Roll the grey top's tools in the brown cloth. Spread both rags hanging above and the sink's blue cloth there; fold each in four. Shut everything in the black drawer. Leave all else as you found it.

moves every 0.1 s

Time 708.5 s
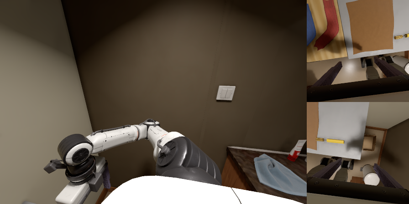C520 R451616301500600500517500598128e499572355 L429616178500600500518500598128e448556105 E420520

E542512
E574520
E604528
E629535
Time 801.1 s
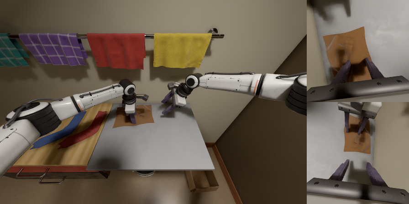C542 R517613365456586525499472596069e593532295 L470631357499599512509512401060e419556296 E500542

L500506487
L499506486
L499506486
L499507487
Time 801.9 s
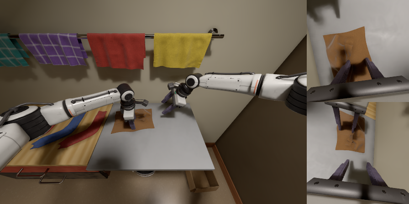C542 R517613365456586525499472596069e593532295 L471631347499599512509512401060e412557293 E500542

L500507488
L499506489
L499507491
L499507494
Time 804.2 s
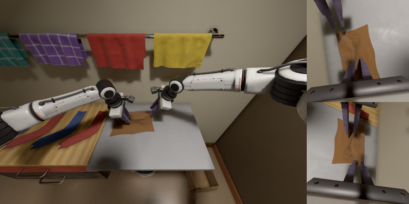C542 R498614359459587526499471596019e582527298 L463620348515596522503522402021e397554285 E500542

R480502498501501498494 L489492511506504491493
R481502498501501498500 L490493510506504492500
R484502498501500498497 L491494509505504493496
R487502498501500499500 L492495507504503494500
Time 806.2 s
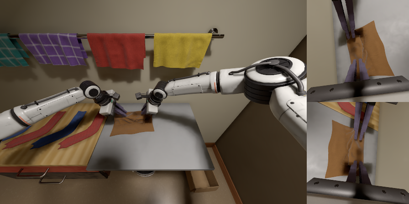C542 R484619361462586533499464593010e567528301 L457619357531590530500531405010e389556279 E500542

R496503503502500500500 L499503504
R496503502 L499503504
R497503502502500499500 L500503503
R497504503 L500503503
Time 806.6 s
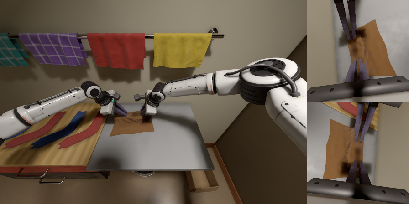C542 R483620362463586535499461592010e565529301 L457621358531590530500531405010e390557279 E500542

R496504503502500500500 L499503504
R496504503 L499503504
R497503503501500500500 L500503504
R498502502501500500500 L500502503
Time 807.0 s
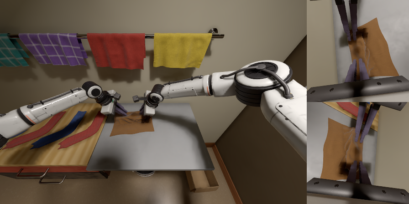C542 R481622363463585537499460592010e563530301 L457622360531590530500531405010e391557280 E500542

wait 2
R500500500 L500500500
hold
L500501500
R499501501 L500502501
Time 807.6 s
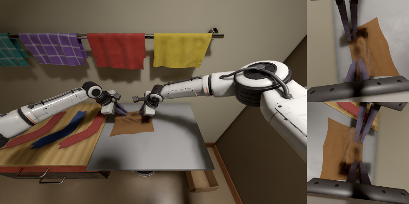C542 R481622363463585537499460591010e562530301 L457622360531590530500531405010e391557280 E500542

R499502501 L501503501499500500500
R499502500 L501503501
R499502500 L501503501
R499502501 L501503501
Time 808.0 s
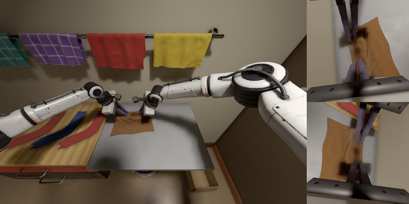C542 R481623363463585537499459591010e562531302 L457624361531591529500530405010e392558281 E500542

R500502501 L501503501
R500502501 L501503501
R500501502 L501503502
R499500502 L501503503
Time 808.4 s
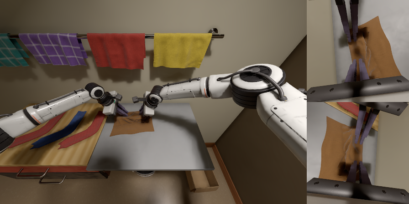C542 R480623364463585537499460591010e561532302 L458625362531591529500530405010e393559281 E500542

R500500504 L501502505
R500501506 L501502507
R500502507 L501502509
R499501507 L500503510
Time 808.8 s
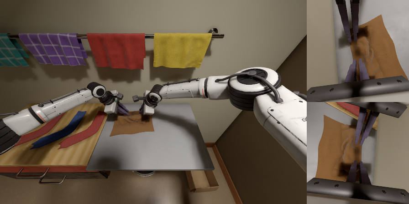C542 R480624367463585537499460591010e561534302 L458626365531591529500530405010e395559283 E500542

R500499508 L500503510
R500500508 L500504510
R500500508 L501502509
R500500508 L500502508
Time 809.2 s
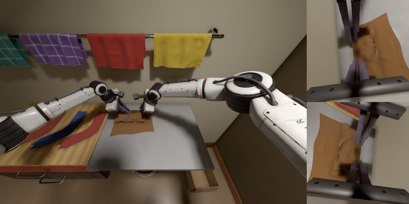C542 R480623370463585537499460591010e560536302 L458626369531591529500530405010e399559285 E500542

R499501508 L499502509
R499502509 L499501509
R499502509 L499501510
R500502509 L499502510
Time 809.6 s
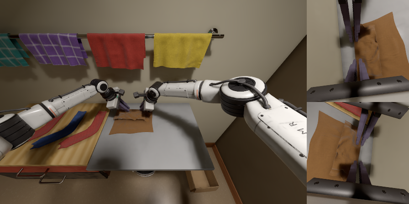C542 R480624373463585537499460592010e557539302 L458626373531591529500530405010e402559287 E500542

R499501509 L500502509
R499502508 L499501508
R499502507 L500499508
R501503507 L500501508
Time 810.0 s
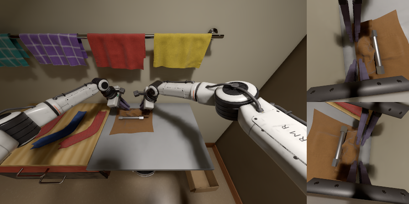C542 R480625377463585537499460592010e555542301 L458626377531591529500530405010e405559289 E500542

R500501506 L500501507
R500501504 L500501505
R500501503 L500502504
hold
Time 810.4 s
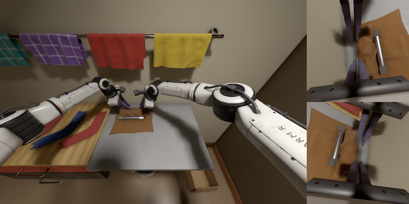C542 R480624379462585537499459591010e553544301 L458626379531591529500530405010e407559291 E500542

hold
hold
hold
hold
R502498499 L500498499
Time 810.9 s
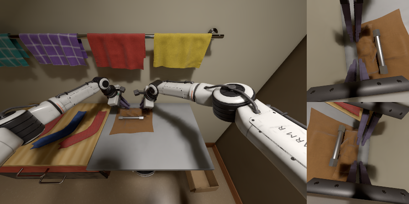C542 R480624379462585537499459591010e553544301 L458626379531591529500530405010e407559291 E500542

R504493497500501500500 L499493497501499500504
R506488496 L498488496
R507486493 L497485495500499500507
R509488491499500501500 L499486495498496500500
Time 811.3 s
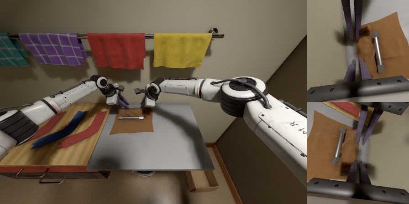C542 R482621377463585538500459591010e559539302 L457622377530590530501531405017e404557289 E500542

R510491489498499502500 L500490496497492499500
R512494488498499503500 L502495496496488499500
R512497487497499503500 L502497497496486499504
R513499487497499502500 L503497497496486499500
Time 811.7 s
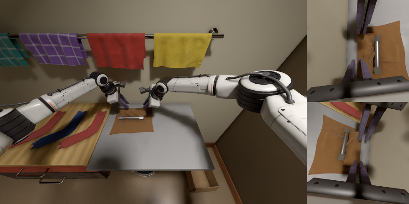C542 R487617371459584535500462592010e568535301 L457618375526592530518526405021e403556289 E500542

R512499487497498502500e519495498 L503497497495486498503e502498501
R512498487497498503500 L503497497495486498500
R513498487496499503500 L503497497496486499500
R513498487496499503500 L503498496496486499500
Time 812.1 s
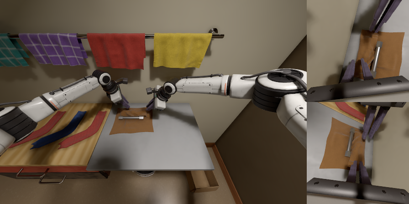C542 R493616366455584530500466594010e577534300 L459617374522593529539519410024e404555290 E500542

R513499487497499503500 L503498496495486499505
R512499487497499503500 L502497497495486499500
R512498487497499502500 L503497497496486498500
R510499488497499502500 L504498497496486498500
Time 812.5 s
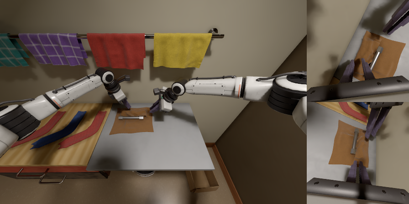C542 R498616361452583527500470595010e586534298 L460616373518594527556513418029e406554291 E500542

R507500490497499502500 L504500498496486499500e506496504
R505501491497499501500 L505501499497486500500
R503501493497499501500 L506501498498486499503
R502502493497500501500 L506501498498485499500
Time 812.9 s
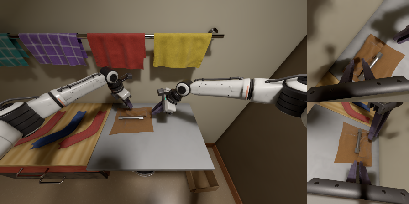C542 R501615356449583522499474597010e590535296 L462616372514596526575507434029e409553293 E500542

R501502493497500501504 L506502499498485499500
R501502493497500501500 L506502499498485499500
R502502494497500501500e502499500 L506502498497485499500
R502501494497500501500 L506501499498486500500
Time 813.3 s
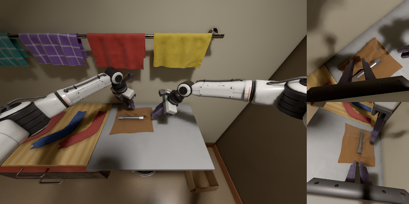C542 R501617353448583518500479598014e592536296 L465617371509596525588504453032e413554294 E500542

R502501494497500501500 L507501499498486500500
R502502493 L506502498498485499500
R501502494498499500500 L506501498498485499503
R501501494497499501497 L506502498498486499500
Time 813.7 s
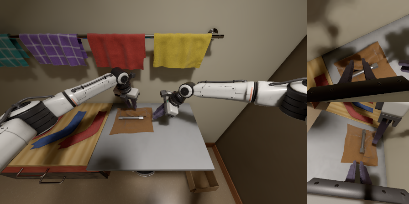C542 R502617350447584515499482598014e593536295 L467617370504597524597502474032e417555296 E500542

R501501493497500501500 L507502499498486499500
R502502494497500501500 L506502499498487500500
R501501495 L506500499498488500500
R501501496498500501500 L504500499499490499500
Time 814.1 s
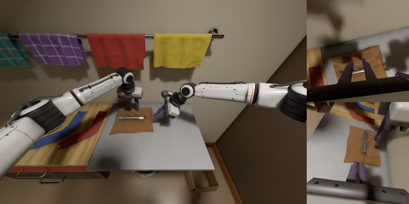C542 R503618347446583511499486599011e594538294 L470618370500598521600501495035e422555297 E500542

R501500497 L503501499499493499500
R500501498 L501501499
L501500500500499500500
hold
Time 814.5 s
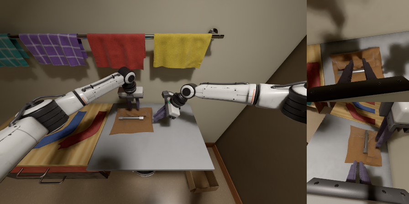C542 R503618347445583510500487599011e595538294 L471618369500598520600500501035e424555298 E500542

L500500500
hold
L500502499499500500500
L501505499
L502506499499500500500
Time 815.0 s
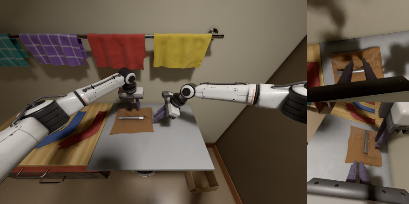C542 R503618347445583510500487599011e595538294 L471620369500598519600500501035e424555298 E500542

L502505499498501500500
L502505500
L502505500499500500500
L502506499498500500500
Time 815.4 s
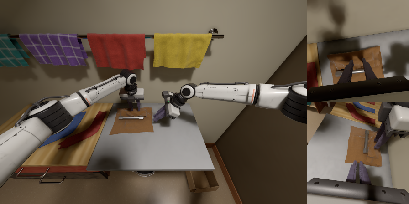C542 R503618347446583510500487599011e595538294 L472622369500599517600500501035e426556298 E500542

L502505499
L502505499499500500500
L501505499499500500500
L501506499498500500500
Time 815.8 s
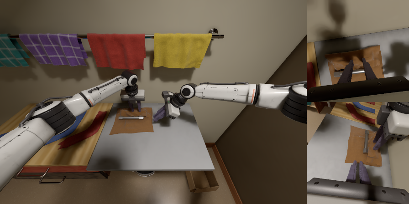C542 R503618347445583510500487599011e595538294 L473624368500599515600500500035e428557298 E500542

L501505499
L501502500
hold
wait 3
L500501500
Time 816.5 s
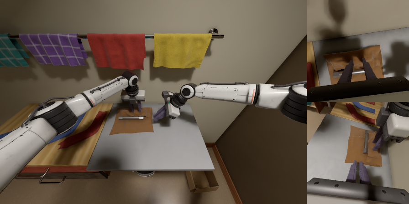C542 R503618347445583510500487599011e595538294 L473625368500599514600500501035e429557298 E500542

L500503500
L500503500
L500503500
hold
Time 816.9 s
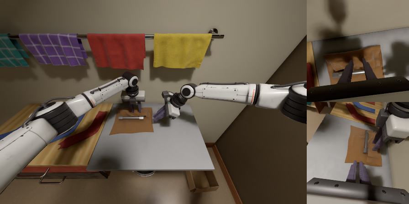C542 R503618347445583510500487599011e595538294 L473626368500599514600500501035e430557298 E500542

L500502500500500500493
L499503501
L499503500500500500493
R500500500
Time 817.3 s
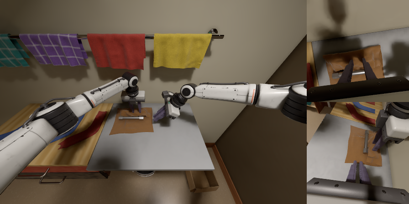C542 R503618347445583511500487599011e595538294 L473626369500599514600500500034e430558298 E500542

hold
L499503500
L499504500500500500494
hold
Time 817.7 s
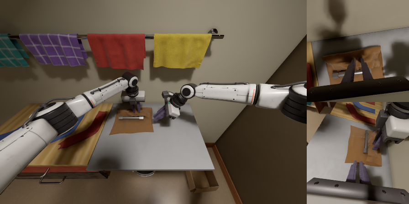C542 R503618347445583510500487599011e595538294 L473626369500599514600500500022e429558298 E500542

hold
hold
L500504500499500501494
hold
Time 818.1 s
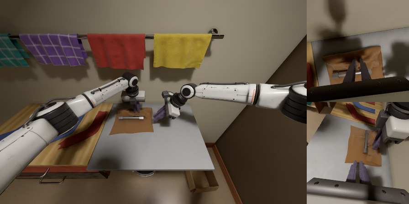C542 R503618347445583511500487599011e595538294 L473626369500599514600500500016e430558298 E500542

hold
hold
L499503500500500500494
hold
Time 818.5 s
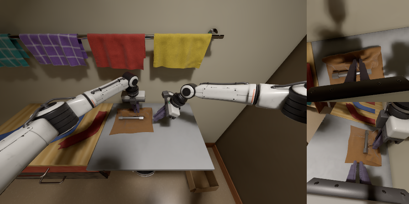C542 R503618347445583511500487599011e595538294 L473626369500599514600500500011e430557298 E500542

hold
hold
L499503499500499500497
hold
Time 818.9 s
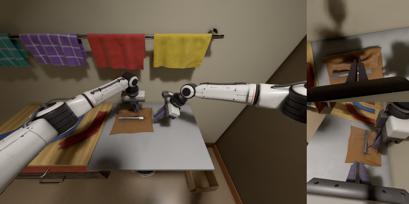C542 R503618347445583510500487599011e595538294 L473626369500599514600500501005e430558298 E500542

hold
hold
L499503500500500501495
hold
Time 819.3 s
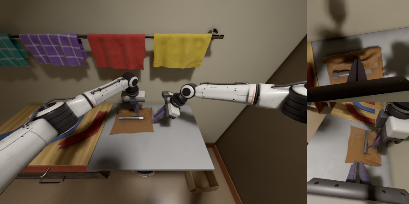C542 R503618347445583511500487599011e595538294 L473626369500599514600500501002e430558298 E500542

hold
hold
hold
L499504500
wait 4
L499503500
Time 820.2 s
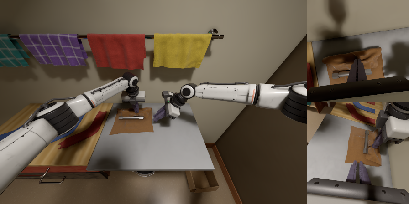C542 R503618347445583511500487599011e595538294 L473626369500599514600500501002e430558298 E500542

hold
hold
hold
R496501501 L499502500500500499500
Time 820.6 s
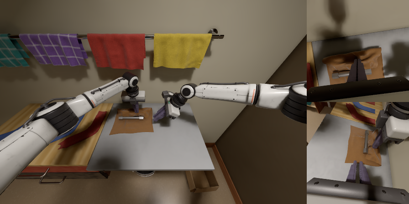C542 R503618347445583511500487599011e595538294 L473626369500599514600500501002e430558298 E500542

R492502501 L499501500500501497500
R488503500 L499499501500501496500
R485503501 L499497502501500495500
R483504501499500500500 L500496502501501494500
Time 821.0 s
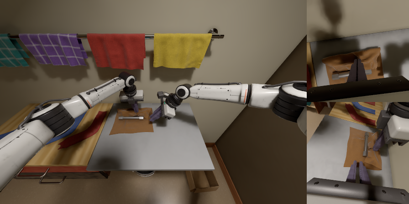C542 R497619347445583510499487599011e591539296 L473626369506599515600494500002e427558297 E500542

R481505501e483499506 L500495502501501493500
R480505500e481500507 L500494503501501493500
R480504501 L500494503502501493500
R481504501 L500495503501501493500
